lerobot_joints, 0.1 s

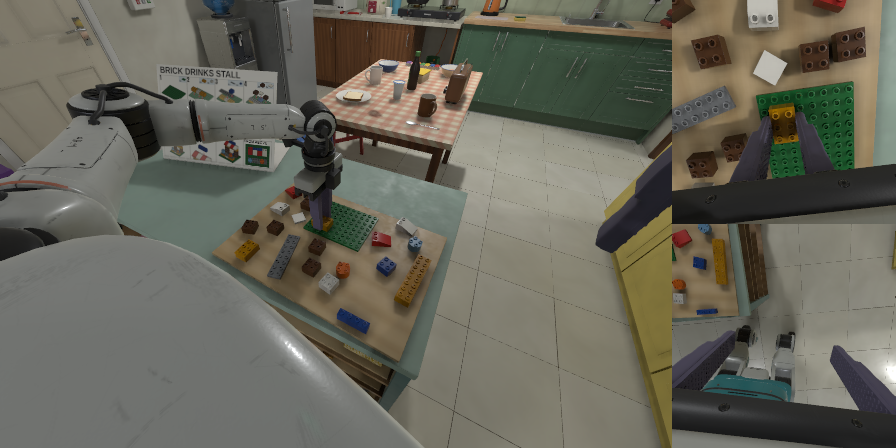R joints 138 25 -99 95 -46 98 -110, 363 -84 370, 0 0 -100, 0 -100 0, 128. L joints 83 65 -94 92 -93 81 -51, 470 398 36, 0 0 -100, 98 21 0, 31. Torso joints 368. Base. Head 41 45. Camera 131 53 509, 53 46 -71, 66 -75 0
{"right_j1.pos": 137.7, "right_j2.pos": 25.3, "right_j3.pos": -99.2, "right_j4.pos": 95.5, "right_j5.pos": -46.3, "right_j6.pos": 97.9, "right_j7.pos": -110.3, "right_grip.pos": 100, "left_j1.pos": 83.5, "left_j2.pos": 65.3, "left_j3.pos": -93.5, "left_j4.pos": 92.0, "left_j5.pos": -93.3, "left_j6.pos": 80.6, "left_j7.pos": -50.9, "left_grip.pos": 24, "t1.pos": 367.8, "forward.pos": 0.0, "left.pos": 0.0, "turn_left.pos": 0.0, "pan.pos": 41.2, "tilt.pos": 45.4}

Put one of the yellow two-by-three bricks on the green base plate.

{"right_j1.pos": 137.6, "right_j2.pos": 25.3, "right_j3.pos": -99.3, "right_j4.pos": 95.5, "right_j5.pos": -46.3, "right_j6.pos": 97.9, "right_j7.pos": -110.3, "right_grip.pos": 100, "left_j1.pos": 83.4, "left_j2.pos": 65.3, "left_j3.pos": -93.6, "left_j4.pos": 92.0, "left_j5.pos": -93.3, "left_j6.pos": 80.5, "left_j7.pos": -50.9, "left_grip.pos": 33, "t1.pos": 367.7, "forward.pos": -0.1, "left.pos": 0.0, "turn_left.pos": 0.0, "pan.pos": 41.2, "tilt.pos": 45.4}
